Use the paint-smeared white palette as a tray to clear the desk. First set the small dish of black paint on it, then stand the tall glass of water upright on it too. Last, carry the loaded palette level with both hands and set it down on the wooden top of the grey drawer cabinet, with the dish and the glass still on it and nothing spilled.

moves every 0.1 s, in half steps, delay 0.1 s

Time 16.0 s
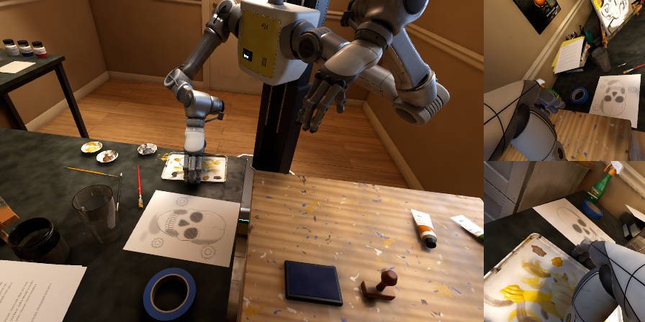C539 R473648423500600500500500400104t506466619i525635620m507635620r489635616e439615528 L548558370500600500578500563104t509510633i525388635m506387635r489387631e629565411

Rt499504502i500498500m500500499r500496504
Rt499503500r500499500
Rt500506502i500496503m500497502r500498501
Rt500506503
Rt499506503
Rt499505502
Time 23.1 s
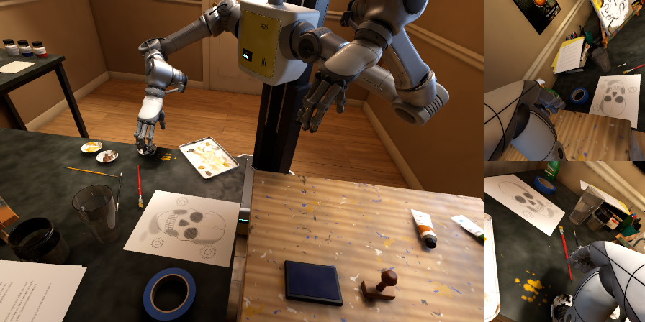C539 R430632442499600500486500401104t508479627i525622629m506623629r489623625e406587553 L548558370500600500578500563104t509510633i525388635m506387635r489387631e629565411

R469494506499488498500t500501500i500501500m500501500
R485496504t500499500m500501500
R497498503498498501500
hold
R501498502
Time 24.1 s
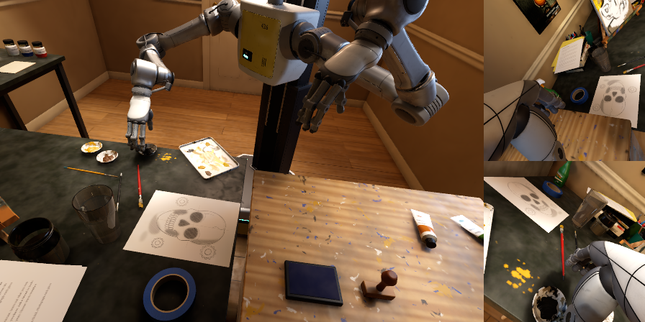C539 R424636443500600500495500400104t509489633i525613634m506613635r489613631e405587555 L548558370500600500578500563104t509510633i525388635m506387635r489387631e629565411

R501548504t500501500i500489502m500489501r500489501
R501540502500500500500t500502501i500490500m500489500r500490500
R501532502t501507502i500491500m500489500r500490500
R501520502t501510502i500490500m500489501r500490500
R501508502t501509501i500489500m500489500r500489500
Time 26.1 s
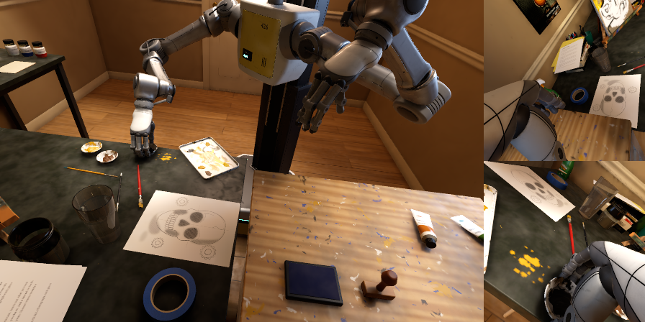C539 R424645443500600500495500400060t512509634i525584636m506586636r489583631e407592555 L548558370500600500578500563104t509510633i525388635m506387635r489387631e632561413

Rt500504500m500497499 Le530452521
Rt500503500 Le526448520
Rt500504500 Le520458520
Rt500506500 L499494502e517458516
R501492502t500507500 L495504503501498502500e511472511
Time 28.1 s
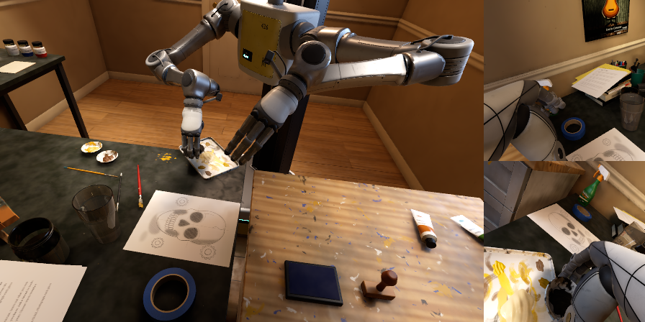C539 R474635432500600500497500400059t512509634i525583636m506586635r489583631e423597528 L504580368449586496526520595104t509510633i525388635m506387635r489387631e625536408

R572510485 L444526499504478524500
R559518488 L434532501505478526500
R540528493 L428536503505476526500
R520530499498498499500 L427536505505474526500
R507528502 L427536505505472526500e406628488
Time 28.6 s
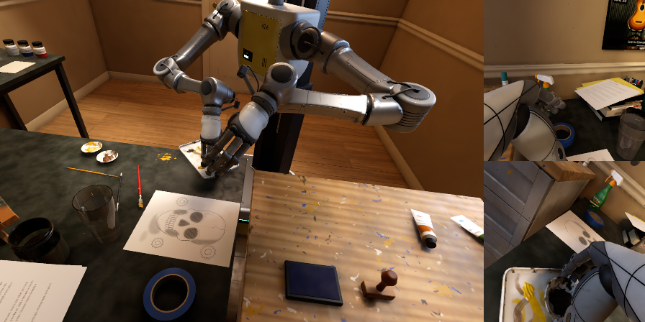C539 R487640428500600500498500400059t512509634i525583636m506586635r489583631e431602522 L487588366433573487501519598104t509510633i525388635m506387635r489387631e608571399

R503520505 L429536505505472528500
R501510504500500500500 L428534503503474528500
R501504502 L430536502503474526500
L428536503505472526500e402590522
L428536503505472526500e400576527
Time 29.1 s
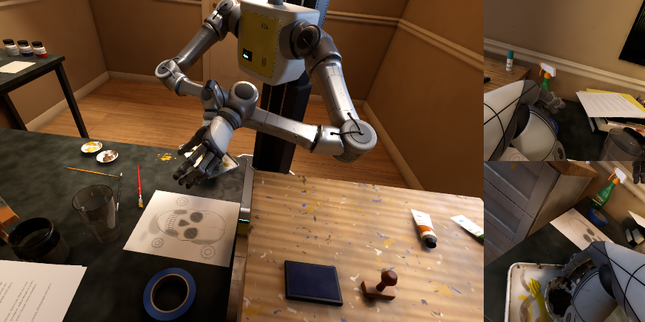C539 R488644429500600500499500400059t512509634i525583636m506586635r489583631e432604523 L468597366423557472473511596104t509510633i525388635m506387635r489387631e583598402

L428536503505474526500e403568532
L430542500504478524500e412558534
L435544497503480520500e420548534
L444544492502486514500e435534528
L454540492500492508500e448530531
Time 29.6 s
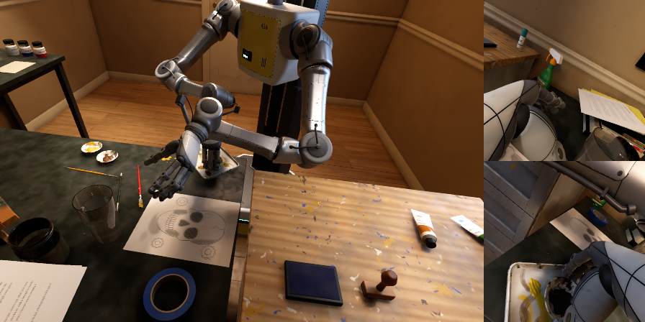C539 R487644429500600500499500400059t512509634i525583636m506586635r489583631e432604523 L449608364420544459454500589104t509510633i525388635m506387635r489387631e561612410

L471532491499496504500e465524524
L484522494
L493510496
hold
L501498502
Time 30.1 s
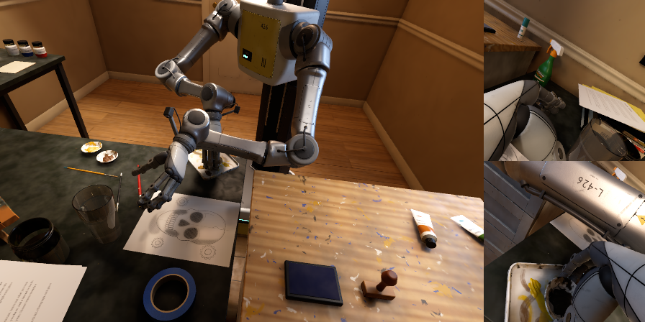C539 R487644429500600500499500400059t512509634i525583636m506586635r489583631e432604523 L445613362420543458453500588104t509510633i525388635m506387635r489387631e557615413

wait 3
L501496504
L501494504
L501494504
hold
hold
Rt500504500 L501494502
Rt500502500i500499500m500499500 L498488501
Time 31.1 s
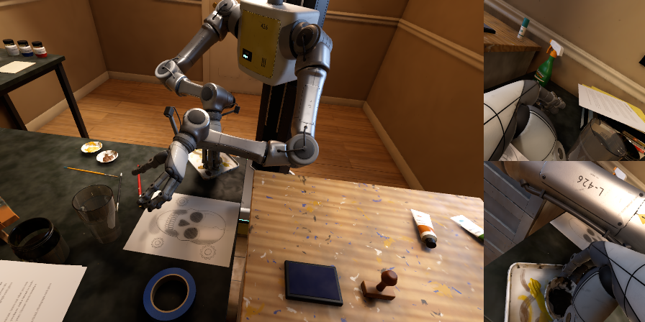C539 R487644429500600500499500400059t512509634i525583636m506586635r489583631e432604523 L445612362420543458453500588104t509510633i525388635m506387635r489387631e557615413

R501496502t500499500i500501500m500501500 L496480501
R501494502r500501500 L494476500
R501484502t500499500i500501500m500501500r500502500 L492474500
R501474502t500499500i500501500m500501500 L493476498
R501468502t500498500i500503500m500503500r500503500 L494480500
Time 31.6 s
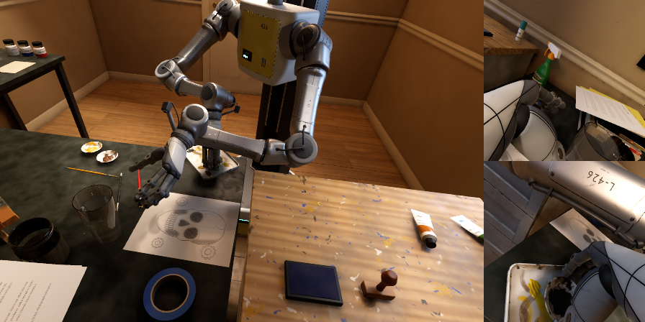C539 R487641429500600500498500400063t511507634i525585636m506588636r489584631e431603522 L444607362420543458453500588104t509510633i525388635m506387635r489387631e554613412

R501470502t499494500i500507500m500508500r500507500 L496484501
R501480504i500511500m500509500r500512500 Le495492495
Rt500497500
Rt500501500
Rt500503500r500502500
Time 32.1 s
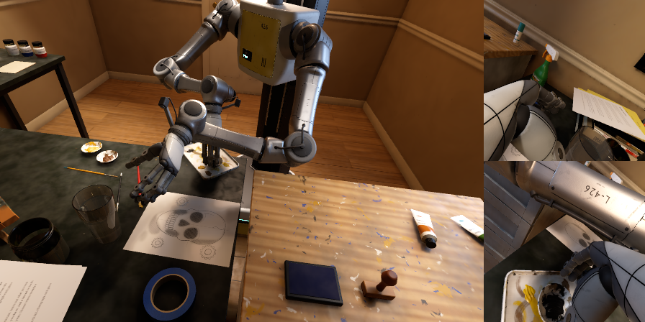C539 R488637429500600500499500400077t511503634i525596636m506597636r489597631e431601521 L443605361420543458453500588104t509510633i525388635m506387635r489387631e553612411

Rt500501500i500499500m500498500r500498500
R499498502497500497500t501504500i500496500m500495500r500494500
R499498502492498494500t501506500i500492500m500491500r500491500
R495498505484494486500t502510500i500490500m500490500r500489500
R492498510478492481500t502511500i500490500m500495500r500495500e480526555
R484498519475492478500t502509500i500496500m500495500r500495500
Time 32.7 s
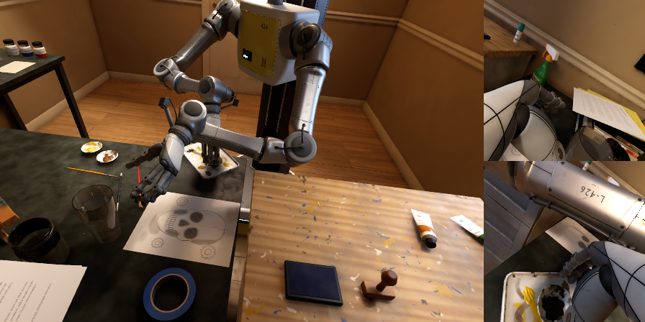C539 R487637429507599493501493400060t512511634i525587636m506587636r489586631e428605528 L443606361420543458453500588104t509510633i525388635m506387635r489387631e554612411

R476500527473492476500t501503500i500497500m500496500
R466500536470492475500t500503500
R458500543468494475500t500503500i499496500m500499500
R453500548467494478500t500501500i500499500m500499500
R451498550468494480500t500501500
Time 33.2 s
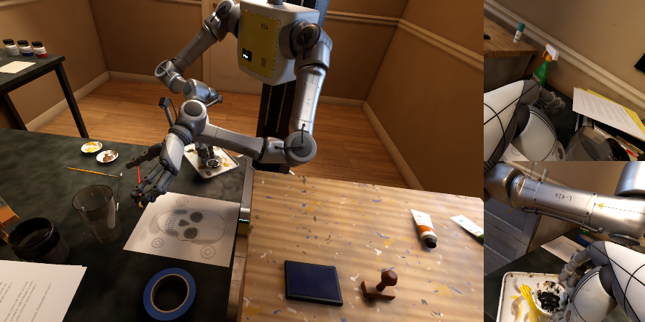C539 R480637435528591470503468405047t513519634i525582636m506583636r489583631e424615554 L443605361420543458453500588104t509510633i525388635m506387635r489387631e554612411

R450500551466496482500
R450500551464496483500
R450502553463496485500
R450500553464496489500
R448502551463496493500
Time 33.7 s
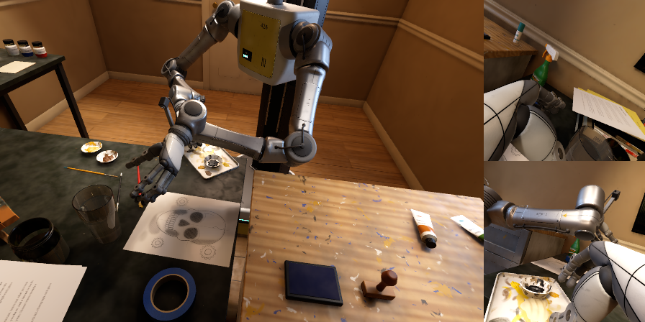C539 R468636447541573446501440420047t513519634i525582636m506582636r489583631e425619581 L443605361420542458453500588104t509510633i525388635m506387635r489387631e554612411

R448502551462494496500
R448502551462494498500
R448500551463492500500
R451502550464492504500
R454506546464490506500
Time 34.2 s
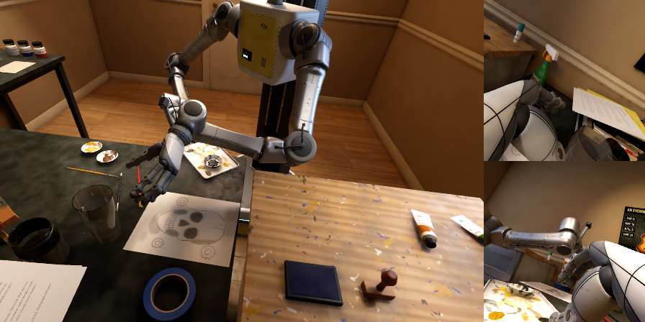C539 R454635461546550426505416446047t513519634i525582636m506582636r489583631e423615595 L443605362420543458453500588104t509510633i525388635m506387635r489387631e554612411

R467520532464486506500
R478534516466484505500
R492550502468482503500
R502556493471480502500
R506546490480484501500
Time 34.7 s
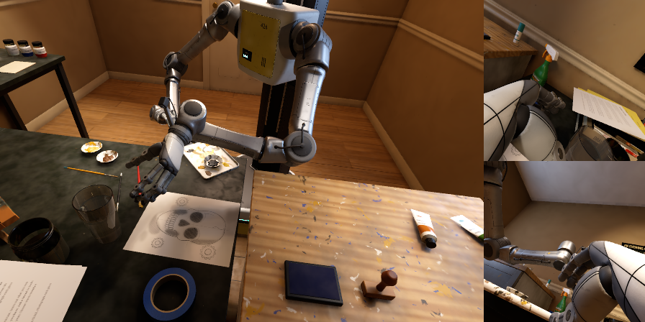C539 R449644464555528422513404475047t513519634i525582636m506582636r489583631e424618585 L443605362420543458453500588104t509510633i525388635m506387635r489387631e553612411

R506530492488490501500
R503514497 L502496501
R502504499498498501500
hold
hold
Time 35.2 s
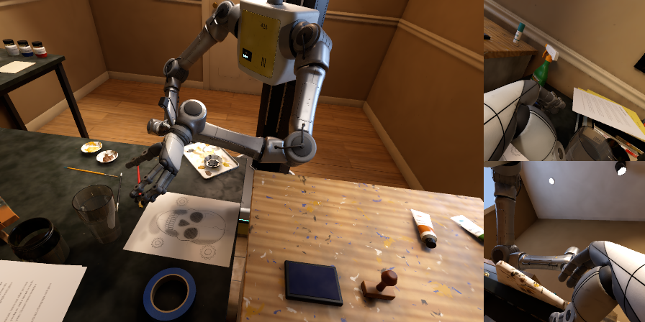C539 R450648463559524423514403481047t513519634i525582636m506582636r489583631e425620579 L443605361420543458453500588104t509510633i525388635m506387635r489387631e554612411

hold
hold
R502500499
hold
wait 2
R505498497t501503500i500495500m500496500r500496500 L496504499
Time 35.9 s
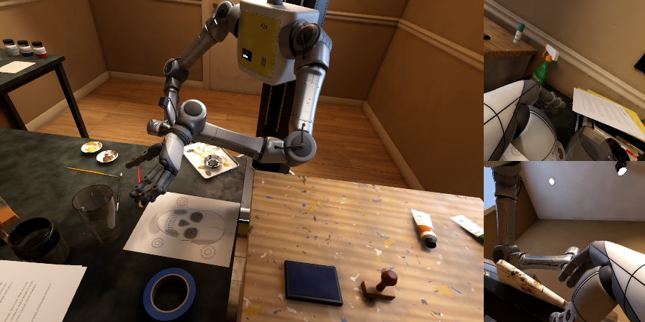C539 R450648463559524423515403481047t513519634i525582636m506582636r489583631e425620579 L443605361420543458453500588104t509510633i525388635m506387635r489387631e554612411

R511496489t501507500i500494500m500495500r500493500 L490514494
R518496481t502510500i500494500m500494500r500490500 L480528489
R524498473t501504500i500494500m500494500r500495500 L473538485
R525500470t501503500i500495500m500494500r500496500 L466544482e469502508
R522500473i500498500m500499500r500498500 L463544479e465498507
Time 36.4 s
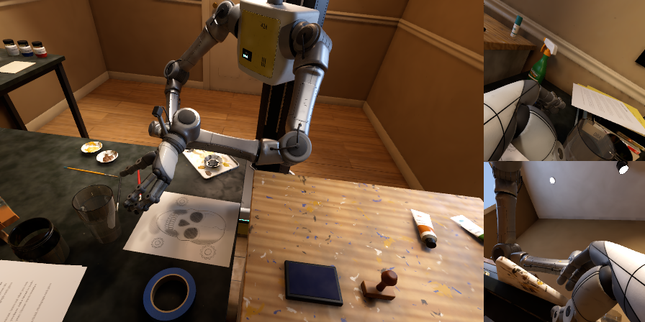C539 R454648457559524423515403481031t515527634i525574636m506574636r489574631e427622574 L437613358420543458453500588104t509510633i525388635m506387635r489387631e549613413

R518498481t500506499i499496499m500499499 L459538478e456502514
R511498489t500501500i500499500m500499500 L457534479e447510527
R507498496t500501500i500498500m500498500 L459528480e447508527
Rt500504499i500497499m500497499 L462524483e453498517
R502498501t499500500i500499500m500499500 L474516486
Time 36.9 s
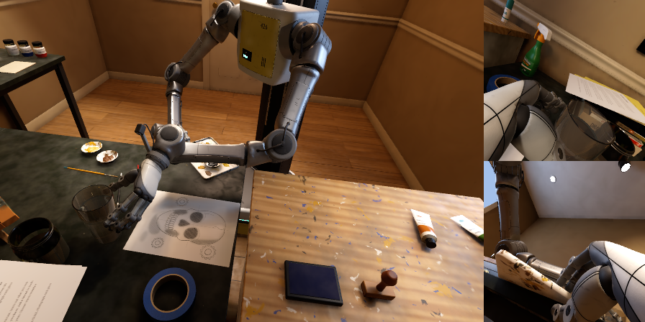C539 R457648454559524423515403481025t515530634i525570635m506572635r489572631e428623572 L426623352420543458453500588104t509510633i525388635m506387635r489387631e538614417

Ri500501500 L483508492
Rm500501501 L493502498
hold
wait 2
R501500502t500503500i500496500m500496500r500496500 Lt500497501i500503501m500503500r500504500
R501502502t501504501i500495500m500494500r500495500 Lt501493501i500507501m500507500r500507500
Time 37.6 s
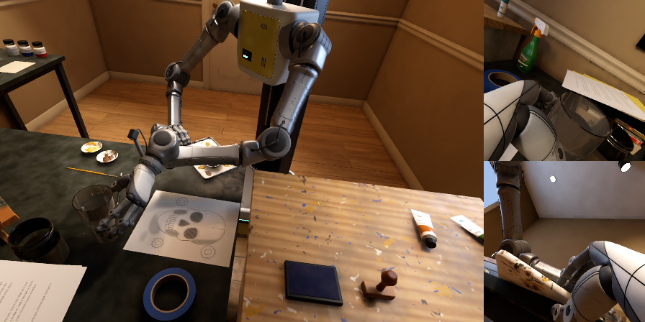C539 R457648454559524423515403481025t515530634i525571635m506571636r489572631e428623572 L424624351420543458453500588104t509510633i525388635m506388635r489387631e535613418

Ri500495500r500495500 Lt502490500i500510500m500510500r500510500
Rt501504500i500495500m500494500r500495500 Lt502489500i500510500m500511500r500510500
Rt501506500i500495500m500494500r500495500 Lt502491499i500509499m500511500r500511500
Rt501506500i500495500m500494500r500494500 Lt501491500i500509500m500511500r500511500
Ri500494500m500494500r500500499 Lt502490500i500499500m500511500r500511500
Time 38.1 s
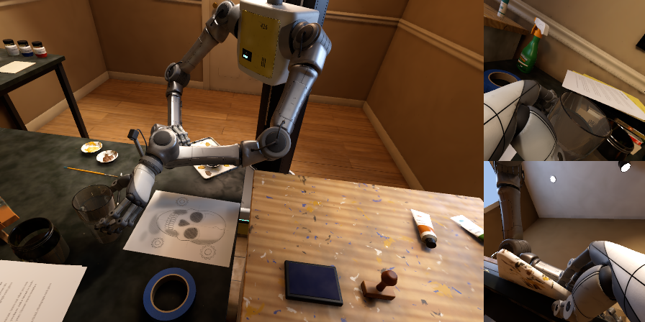C539 R457648454559524423515403481008t516537635i525562636m506561636r489565632e428623572 L424624351420543458453500588075t511494634i525403635m506404635r489404631e535613418

Rt501505500i500494500m500494500r500501499 Lt502490500m500507500r500511500
Rt501505500i500494500 Lt500494500i500505500m500501500r500502500
Rt501506500i500498500m500499499 L501496502t501483499i499513500m500505499r500502500
Rt501510496i498493497m500495497r500499500 Lt501473497i499518499m500509498r500504500
R502500499t502520491i497487494m500492495r500498499 Lt502470497i499517500m500510499
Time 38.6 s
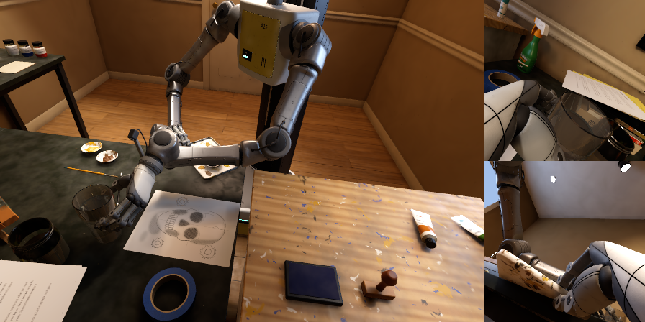C539 R457648454559524423515403481002t517541636i526559637m506559637r489566631e428623572 L424624351420543458453500588071t512492634i525404635m506405635r489409631e535613418

Rt503528486i496482491m499489494r500496499 Lt502469496i499517499m500511499
Rt503527488i497484493m499490495 Lt502469496r500504500
Rt503527488 Lt502469496
Rt503527488 L501494502t502469496
Rt503527488r500497499 L501490502t502468496r500504500
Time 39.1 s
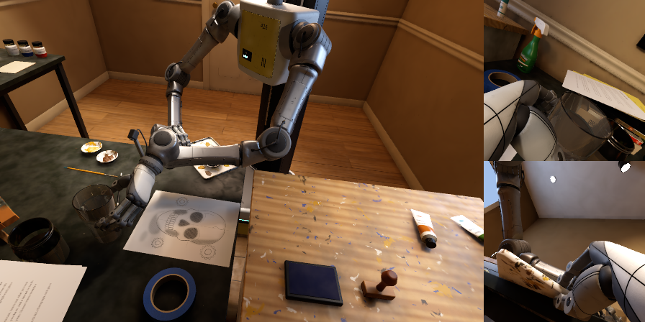C539 R457648454559524423515403481000t517542634i526557635m506558635r489565631e429623572 L424624351420543458453500588070t512492634i524405635m506406635r488410631e535613418

Rt503527488 L501484502t502468496
Rt503527488 L501474502t501468496
Rt503527488 L501466504t501468496i500516500
Rt503527488 L501460504t501468496
Rt503527488m500491496 L503458503t501468495
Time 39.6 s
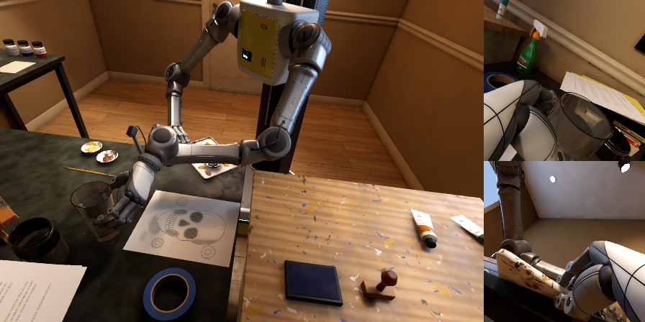C539 R457648454559524423514403481000t517542634i526557635m506558635r489565631e429623572 L424619351420543458453500588070t512492634i524405635m506406635r488410632e535612417

Rt503527488 L503460503t501468495
Rt503527488 L502468501t501468495i500516499e495486491
Rt503527488 L501476502t501468495
Rt503527488i495484493 L502484501t501469495
Rt503527488 Lt501469495
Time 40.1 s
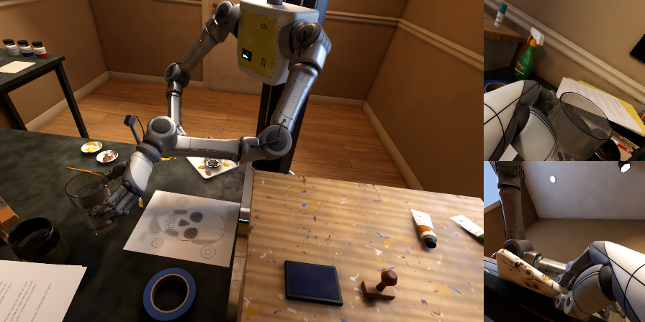C539 R457648454559524423514403481000t517542634i526557635m507558635r489565631e429623572 L424613351420543458453500588070t512492634i525405635m506406635r488410632e535610415

Rt503527488 Lt501469495
Rt503527488 Lt501468495
Rt502527488 Lt500468496
Rt502527488 L501494504t500468496
Rt502527488 L505494511500502500500t500468495r501504499
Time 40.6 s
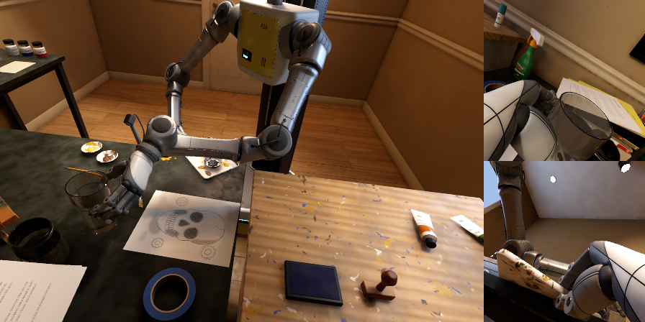C539 R457648454559524423515403481000t517542634i523557635m507558636r489565631e429623572 L424613351420543458453500588070t512492634i525405635m506406635r488410632e535610415

Rt502527488 L512492520500506500500t500468495
Rt502527488 L520494534500512500500t500468495
Rt502527488 L525492547501516502500t500468496
Rt502527488 L534494563501522502500t500468495e561518496
Rt502527488 L541492576498526501500t500468496e573516493
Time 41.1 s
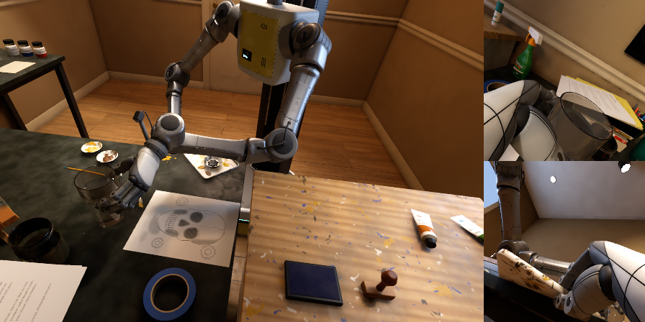C539 R457648454559524423515403481000t517542634i523557635m507558636r489565631e429623572 L428613359416543465461500592070t512492634i525405635m507406635r489410631e545614415

Rt501527488 L544494586498530501500t500468495e579516493
Rt501527488i499485493 L545496589500532500500t500468495e579514495
Rt501527488 L545494591500532500500t500468496e578508498
Rt501527488 L545494591500532500500t500468496e576502498
Rt501527488 L545494591501532502500t500468496e576498496
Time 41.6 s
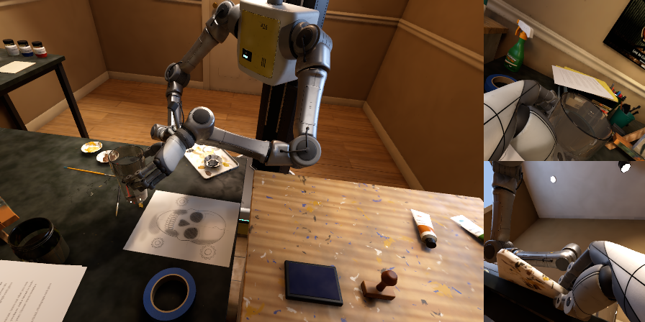C539 R457648454559524423515403481000t517542634i524557635m507558635r489565631e429623572 L440612384410543490489500599070t512492634i525406635m507406635r489410631e566617414

Rt501527488 L545496589500532500500t500468495e574494497
Rt501527488 L545496591500532500500t500468495r500504500e570492498
Rt501527488 L545494591500534500500t500468495e568488498
Rt501527488 L545496591500534500500t500468495e565486497
Rt501527488 L545494589500532500500t500468495e561482496
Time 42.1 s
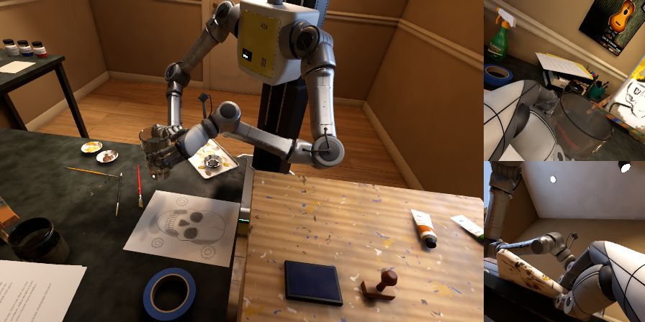C539 R457648454559524423515403481000t517542634i524557635m507558635r489565631e429623572 L451612407411543515517500599070t512492634i525406635m507406635r489410631e584616414

Rt501527488 L544494592501532502500t500468495e557480497
Rt500527488 L544494592501532502500t500468495e553478498
Rt500527488 L543496592500532500500t500468496e549476497
Rt500527488i498486494 L544496592500534500500t500469495e545476498
Rt500527488 L543496590500534500500t500468495e541476497
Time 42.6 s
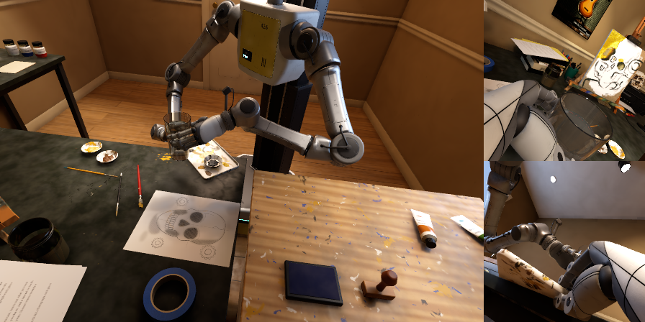C539 R457648454559524423515403481000t517542634i524557635m507558635r489565631e429623572 L461612429417543536540501592070t512492634i525406635m507407635r489410631e597611415

Rt500527488r500496499 L542498586502532499500t500468495e536476496
Rt500527488 L535502577502528499500t500468495e529480498
Rt500527488 L530508564500522500500t499468495e523488500
Rt500527488 L522516550500518500500t499468495e518496505
Rt500527488 L516524535500512500500t499468495e515502508
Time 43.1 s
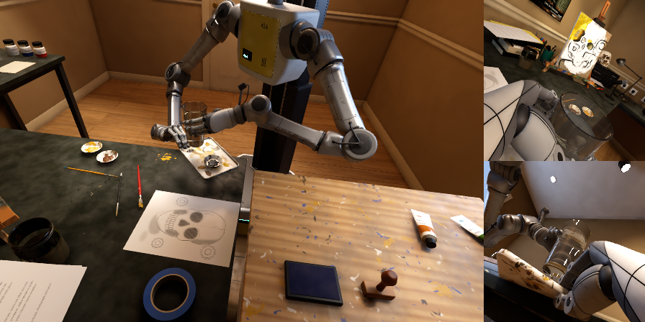C539 R457648454559524423515403481000t517542634i523557635m507558636r489565631e429623572 L470613448427543554560500580070t512492634i525406635m507407635r489410631e605608416

Rt500527488 L509524518501508502500t499468495
Rt500527488 L505526509t499468495
Rt499526488 L503522503t499468495
Rt499526488 L501516502t499468495
Rt499526488 L502510501t499468495
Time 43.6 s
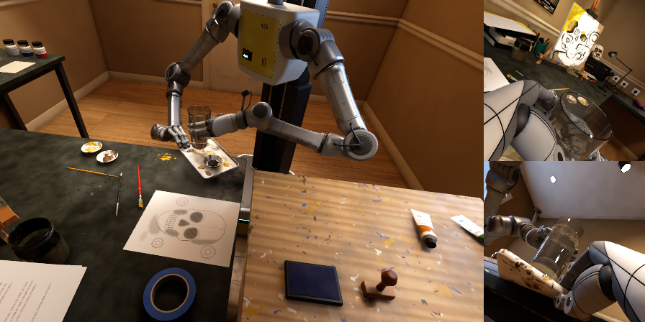C539 R457648454559524423515403481000t517542634i523557635m507558636r489565631e429623571 L472621452430542558564501577070t512492634i525406635m507406635r489410631e607611420

Rt499526488i499486494 L502508501t499468495
Rt499526488 L502504499t499468495
Rt499526488 L501502502t499468495
Rt499526488i497488495 Lt499468495
Rt499526488 L501498502t499468495
